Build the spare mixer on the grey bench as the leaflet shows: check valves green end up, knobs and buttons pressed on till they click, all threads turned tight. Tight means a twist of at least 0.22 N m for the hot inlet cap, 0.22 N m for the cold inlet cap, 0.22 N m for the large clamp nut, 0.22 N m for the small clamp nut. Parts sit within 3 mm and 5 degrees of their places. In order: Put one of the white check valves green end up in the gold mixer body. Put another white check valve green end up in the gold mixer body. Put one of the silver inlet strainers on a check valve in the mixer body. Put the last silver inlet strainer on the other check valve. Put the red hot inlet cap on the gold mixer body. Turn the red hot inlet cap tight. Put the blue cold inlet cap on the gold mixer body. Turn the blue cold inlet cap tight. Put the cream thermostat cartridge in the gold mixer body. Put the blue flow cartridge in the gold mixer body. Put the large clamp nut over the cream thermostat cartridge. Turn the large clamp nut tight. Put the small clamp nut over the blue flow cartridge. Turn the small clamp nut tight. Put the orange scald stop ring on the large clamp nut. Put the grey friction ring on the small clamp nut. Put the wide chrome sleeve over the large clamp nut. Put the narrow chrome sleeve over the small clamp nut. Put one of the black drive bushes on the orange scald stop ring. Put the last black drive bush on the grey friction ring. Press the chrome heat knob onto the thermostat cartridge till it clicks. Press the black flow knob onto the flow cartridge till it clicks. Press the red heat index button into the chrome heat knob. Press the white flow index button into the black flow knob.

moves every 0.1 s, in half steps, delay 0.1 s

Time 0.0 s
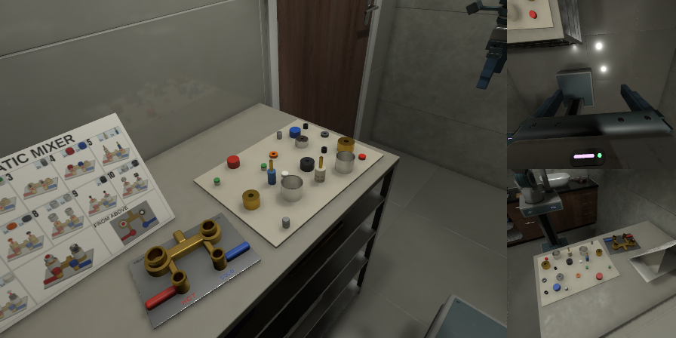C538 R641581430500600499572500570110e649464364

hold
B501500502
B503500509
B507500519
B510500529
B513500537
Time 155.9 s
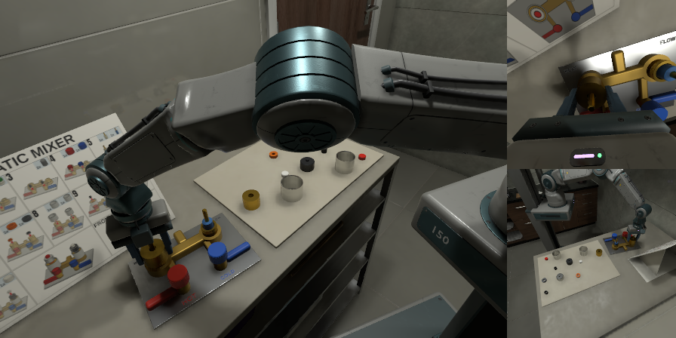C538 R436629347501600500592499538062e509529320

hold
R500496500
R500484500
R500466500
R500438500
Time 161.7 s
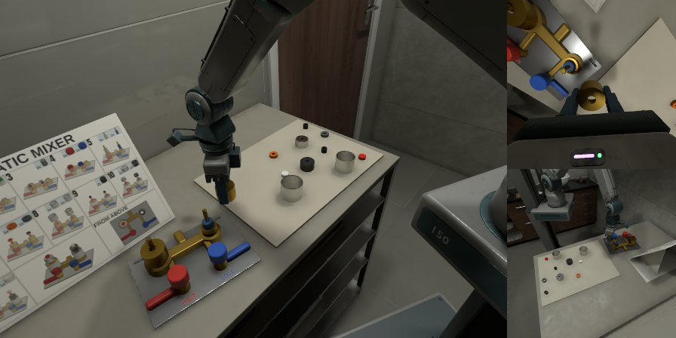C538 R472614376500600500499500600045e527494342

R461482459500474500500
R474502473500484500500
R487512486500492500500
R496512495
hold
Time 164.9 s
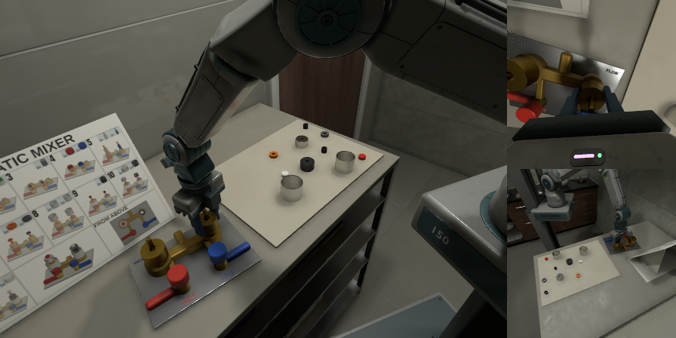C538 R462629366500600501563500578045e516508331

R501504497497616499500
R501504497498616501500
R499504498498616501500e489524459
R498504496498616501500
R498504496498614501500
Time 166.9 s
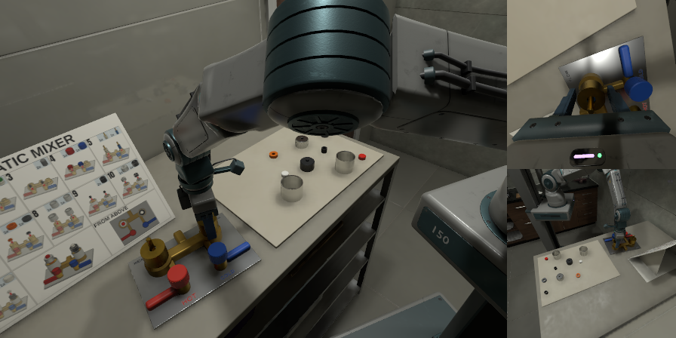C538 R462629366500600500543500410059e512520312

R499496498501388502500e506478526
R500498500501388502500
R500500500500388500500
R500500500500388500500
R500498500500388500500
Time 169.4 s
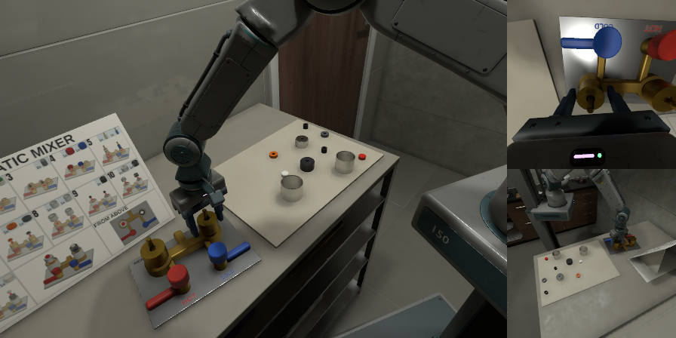C538 R462629366500600500432500427059e524508360

R501498502500474500500
R500500500
hold
R500500500500504500483
R500500500500510500500
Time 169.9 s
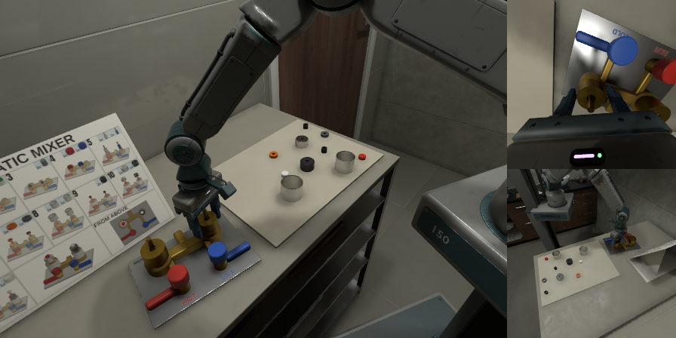C538 R462629366500600500448500415059e525508363

R500500500500522500500
R499500498500556500500
R499500498498590501500
R499500498498608501494
R499500498498612501500e485494454
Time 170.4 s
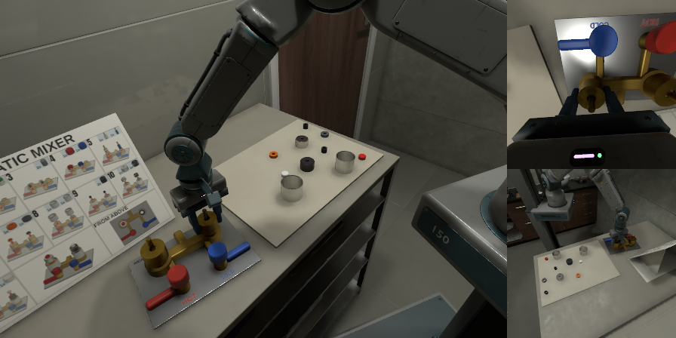C538 R462629366500600500414500449045e524507360

R498500496498612501500
R498500496498612501500
R498500496498612501500
R496500497498612501500
R496500497498612501500
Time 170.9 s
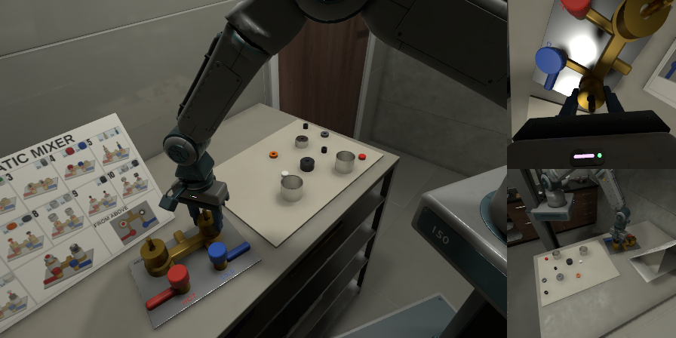C538 R463629366500600500411500546045e521506349

R496500497498612501500
R496500497498612501500
R496500497498612501500
R495500498497612499500
R495502498497612499500
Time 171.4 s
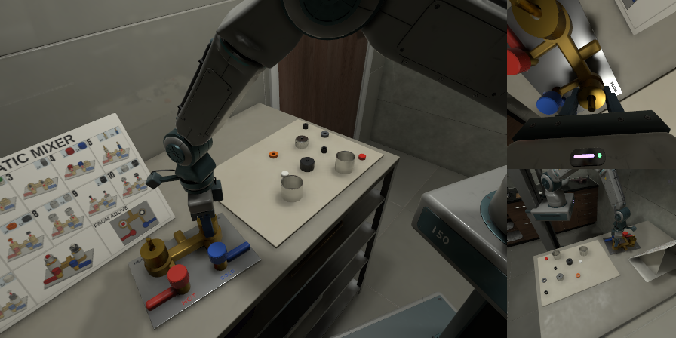C538 R463629366500600500493500600045e518506339

R496502500498612501500
R496502500498612501500
R496502500498612501500
R496502500498612501500e489520459
R496502500498612501500
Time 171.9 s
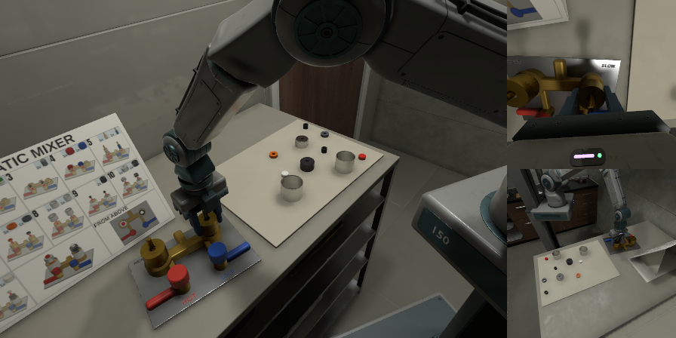C538 R463629366500600501581499559045e515510329

R496502502498612501500
R498502501498612501500
R498502501498612501500
R498502501498612501500
R498502501500612500500
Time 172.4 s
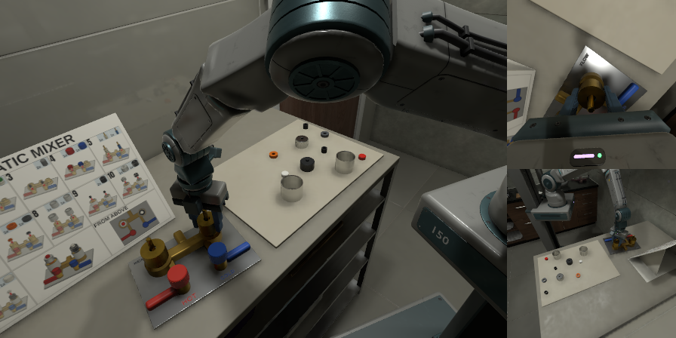C538 R462629365500600500593500462045e513515319

R501502502500612500500
R501502502500612500500
R501502502500612500500e494526469
R503502501500604500500
R502502499499568498500
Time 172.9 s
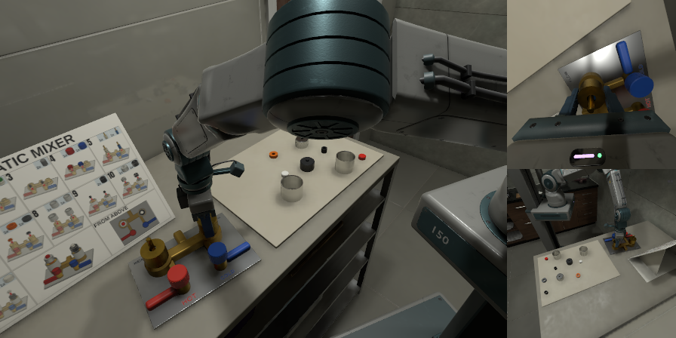C538 R462629366500600500517500401045e512520312

R502502499
hold
hold
R502502499500492500513
R502502499500478500500
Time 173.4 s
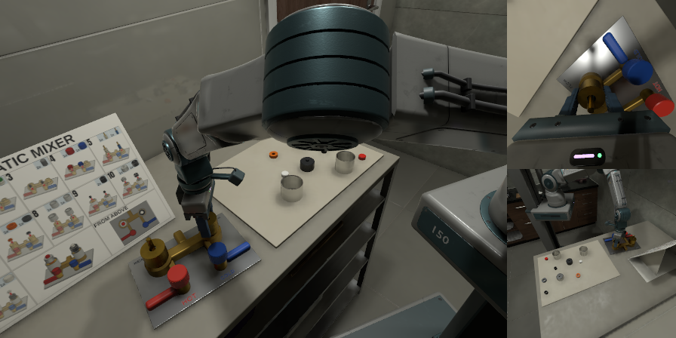C538 R462629366500600500497500400045e511522310

R502502499500442500500
R501498502500410500500e502484519
R498498501500392500500
R500500500500388500500
R500498500500388500500
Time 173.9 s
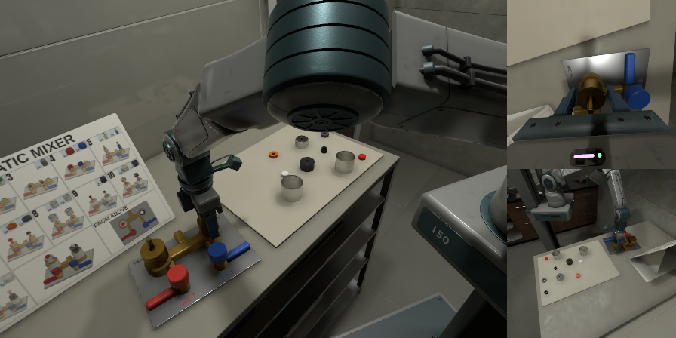C538 R462629366500600500561500421058e512519313

R501498502500388500500
R500498500500388500500
R500500500501388502500
R500500500501388502500e507482528
R500500500502388499500
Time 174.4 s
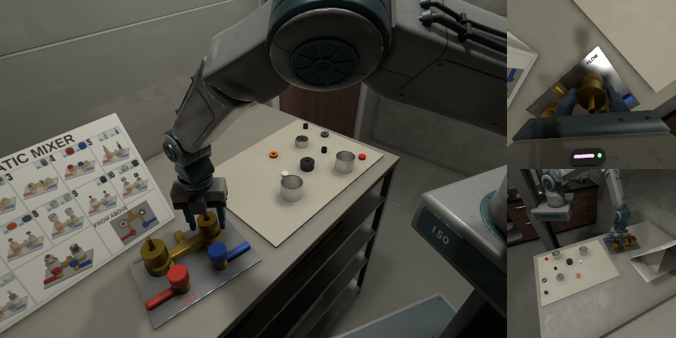C538 R462629366500600500599500510058e514513322

R499500498502388499500
R498498501500388500500
R501498502500388500500
R500498500500388500500
R499500498500388500500
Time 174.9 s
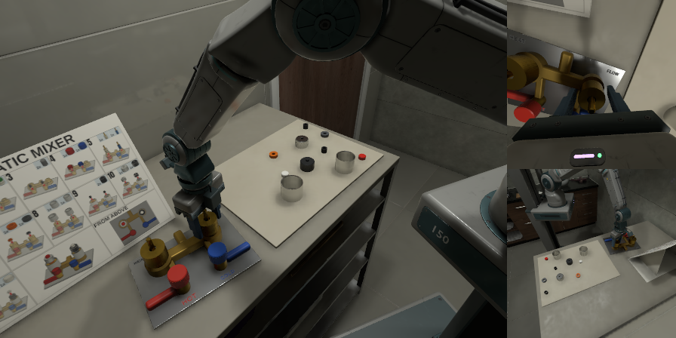C538 R462629366500600500544500590058e516509331

R500500500501388502500
R500500500501390502500
R500498500500390500500
R500500500502388499500
R500500500503388501500
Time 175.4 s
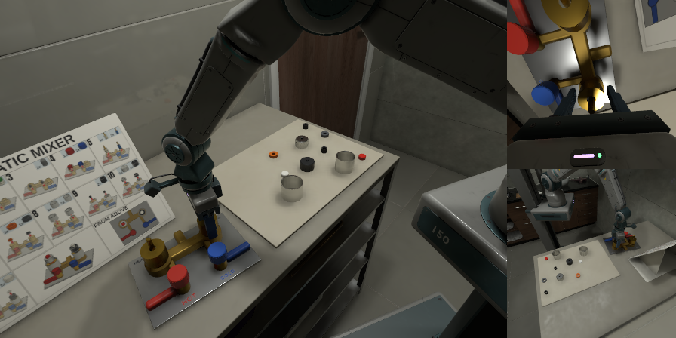C538 R462629366500600500447500585058e519506342

R502500499501388502500
R500498500500388500500e510500535
R500500500500390500500
R499500498502390499500
R501500502502388499500
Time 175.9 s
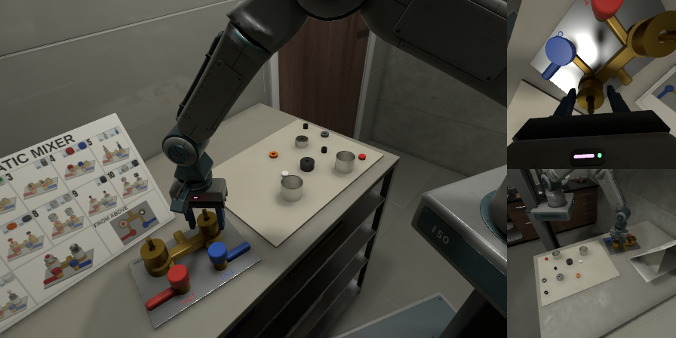C538 R462629366500600500400500499058e521506351

R501500502500388500500
R500500500500388500500
R500498500501396502500
R500498500501434502500
R500500500500476500500
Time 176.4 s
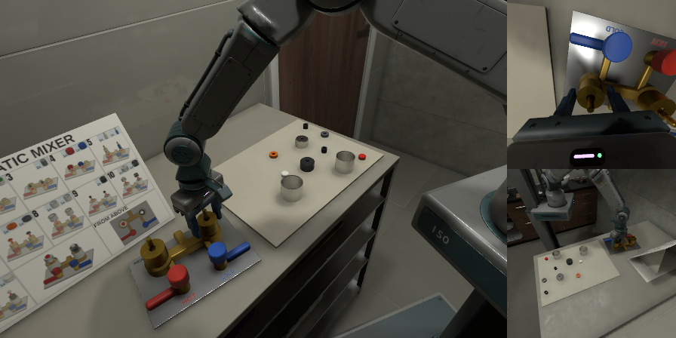C538 R462629366500600500444500417058e525508362

hold
hold
R500500500500508500484
R500500500500522500500
R500500500498556501500
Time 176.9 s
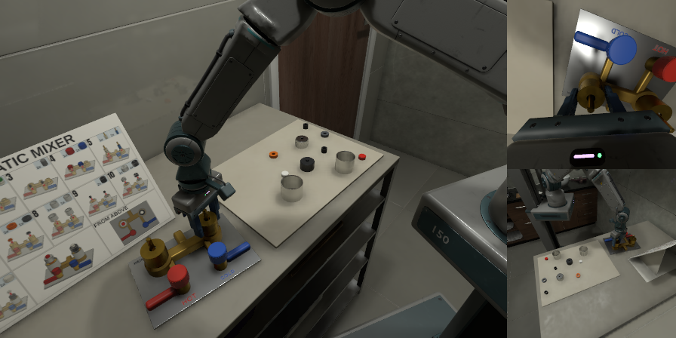C538 R462629366500600500444500417045e525508363

R499500498498590501495
R499500498498610501500
R499500498498612501494
R498500496498612501500e487494453
R498500496498612501500
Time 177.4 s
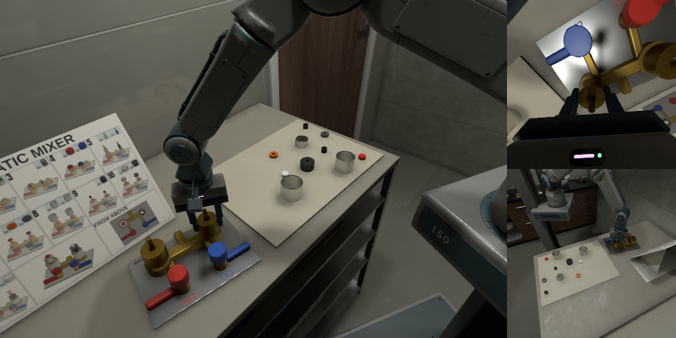C538 R463629366500600500401500487045e523506355

R498500496498612501500
R496500497500612500500
R496500497500612500500
R496500497500612500500
R496500497498612501500
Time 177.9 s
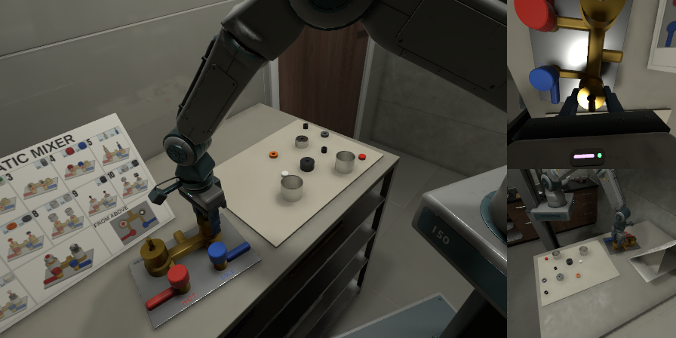C538 R463629366500600500437500578045e520506344

R495500498498612501500
R495500498498612501500
R495500498500612500500
R496500500500612500500
R496500500498612501500
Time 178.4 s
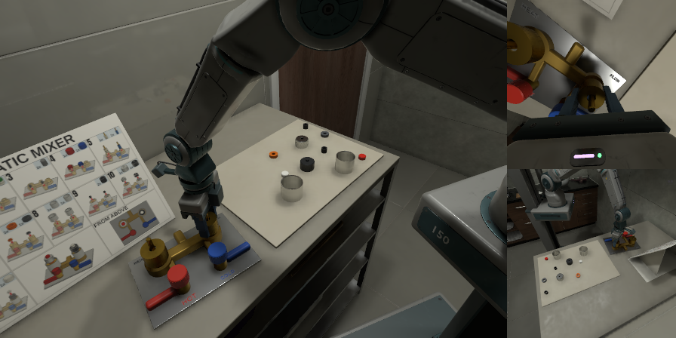C538 R463629366500600500533500595045e517508334

R496500500498612501500
R496500500498612501500e489520459
R496500500498612501500
R498500501498612501500
R498502501498612501500
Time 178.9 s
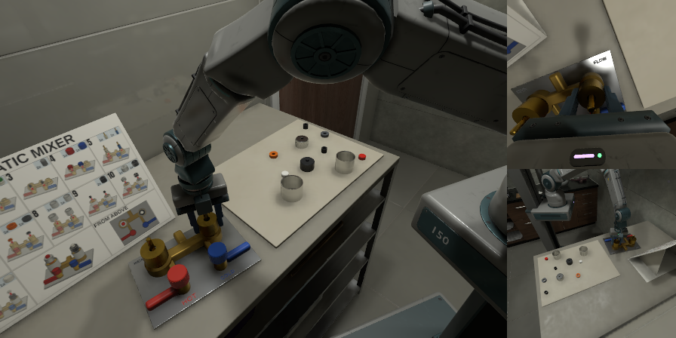C538 R463629365500600500598500522045e514512324

R498502501500612500500
R498502501500614500500
R498502501500614500500
R501502502500612500500
R501502502497608499500
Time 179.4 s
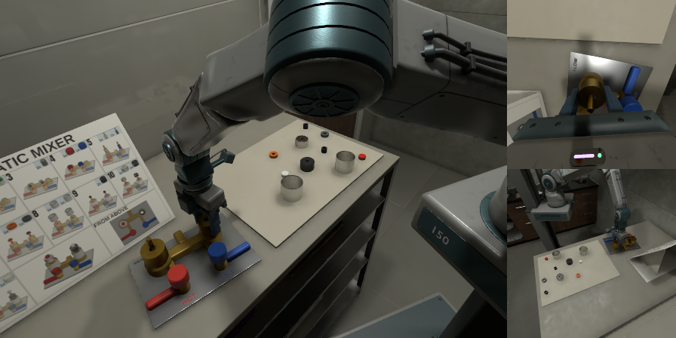C538 R462629366500600500570500428045e513517316

R501502502497596499500e494526474
R502502499499580498500
R502502499499560498500
R502502499499544498500
R502502499500524500500
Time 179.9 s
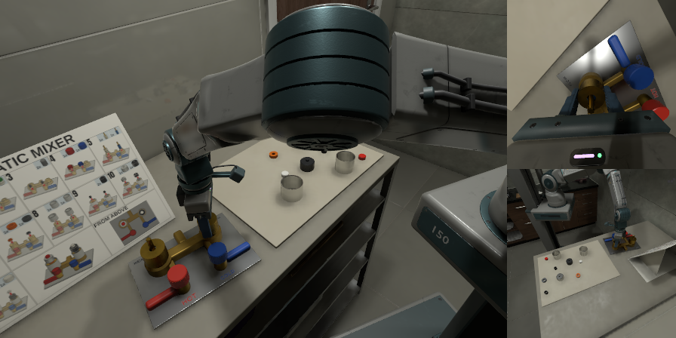C538 R462629366500600500504500400045e511522310

hold
hold
R502502499500492500513
R502502499500478500500
R502500499500442500500
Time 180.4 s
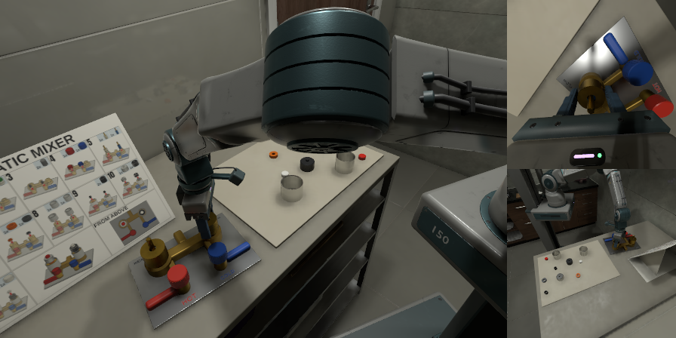C538 R462629366500600500500500400058e511523309

R501498502500408500500
R501498502500392500500
R498500501500388500500
R497498499501388502500e505480524
R500498500501388502500
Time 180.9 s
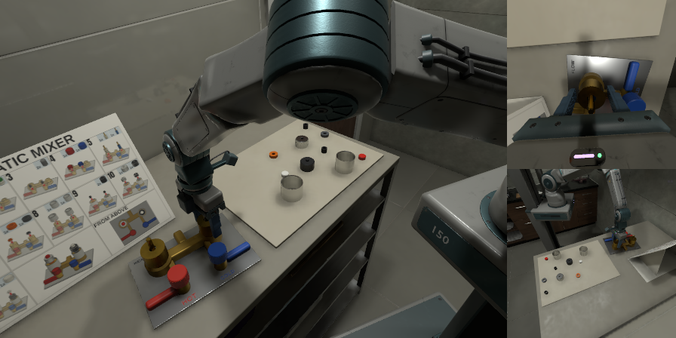C538 R462629366500600500576500435058e512518315

R502500499500388500500
R501500502502388499500
R498500501502388499500
R499498498500388500500
R500498500500388500500
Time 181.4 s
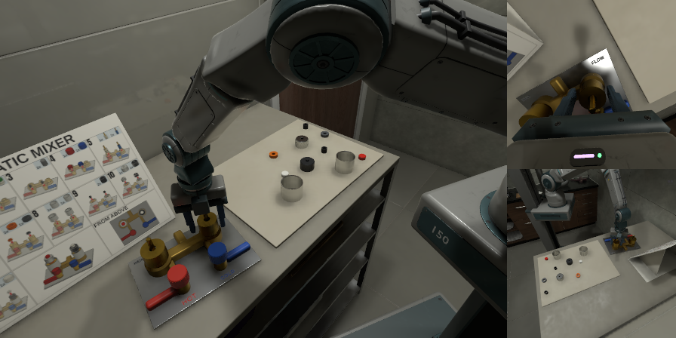C538 R462629366500600500595499530058e514513323

R501498502501388502500
R500500500500388500500
R500500500500388500500
R500500500500388500500e508490531
R500498500501390502500
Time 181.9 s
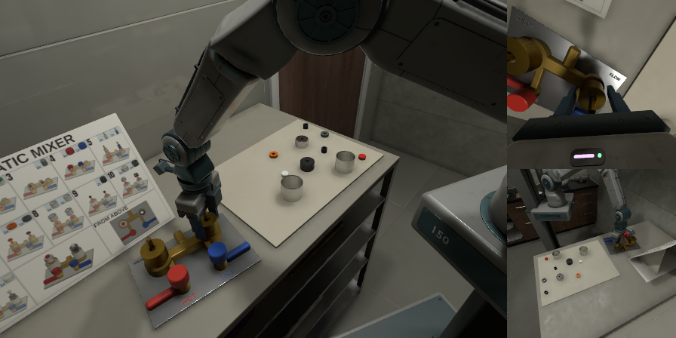C538 R462629366500600500524500597058e516508333

R499498498501390502500
R501500502502388499500
R501500502502388499500
R500500500500388500500
R500498500500388500500
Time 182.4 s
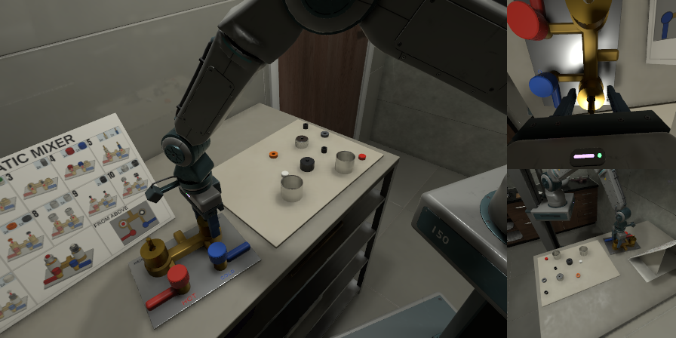C538 R462629366500600500431500572058e519506343

R500500500501388502500
R500500500501390502500
R500500500500390500500
R500500500502388499500
R500500500503388501500
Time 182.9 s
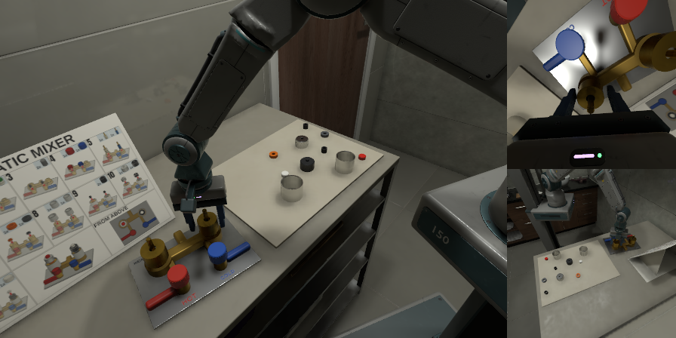C538 R462629366500600500402500479058e522506354

R502500499501388502500
R500500500500396500500e511506532
R500500500500434500500
hold
hold
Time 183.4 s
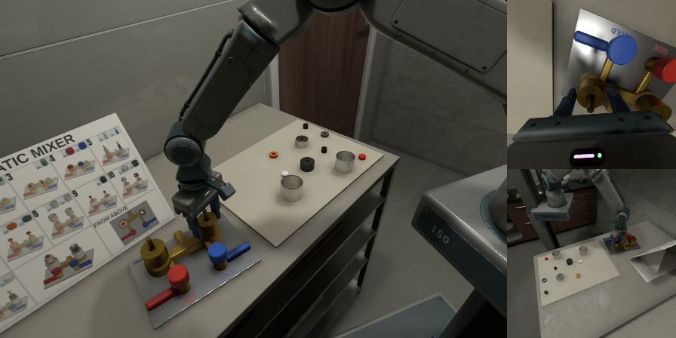C538 R462629366500600500448500415058e525508362

R501498502500500500500
hold
R500500500
R500500500500502500481
R500500500500508500500
R499500498500522500500
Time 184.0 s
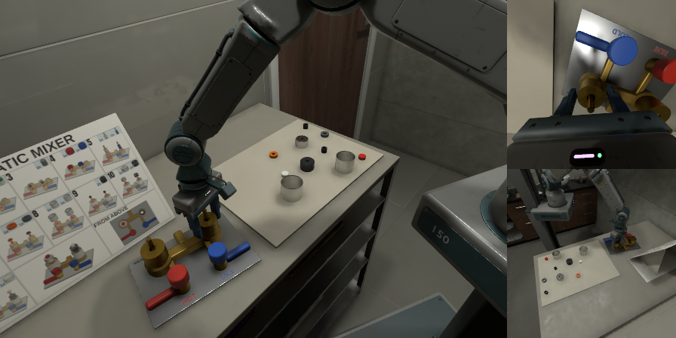C538 R462629366500600500448500415045e525508362

R499500498500556500500
R499500498498588501500
R499500498498606501490
R499500498498610501500
R499500498498610501500
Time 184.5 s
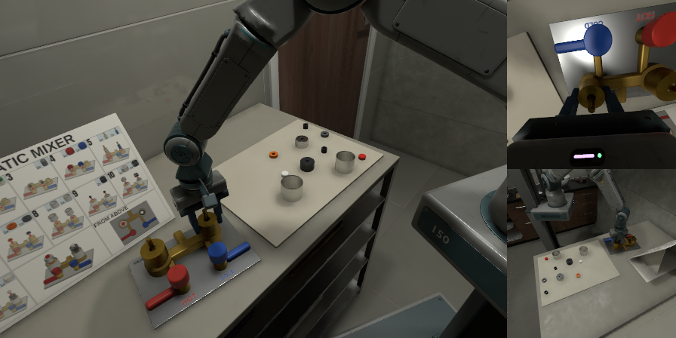C538 R462629366500600500410500457045e523506357

R498500496498610501500
R498500496498610501500
R496500497498610501500
R496500497498610501500e487504455
R496500497500610500500
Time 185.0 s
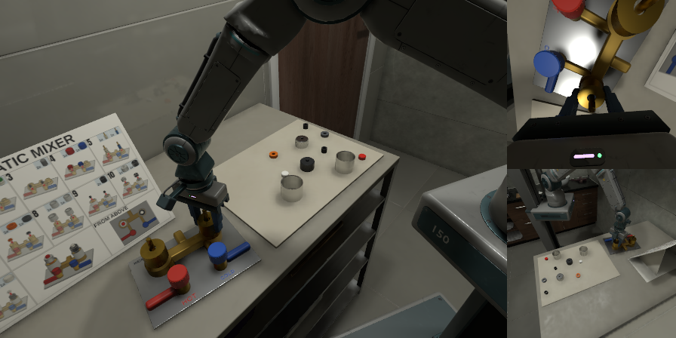C538 R463629366500600500415500552045e520506347

R496500497500610500500
R496500497500610500500
R496500500498610501500
R496500500498610501500
R496500500497610499500
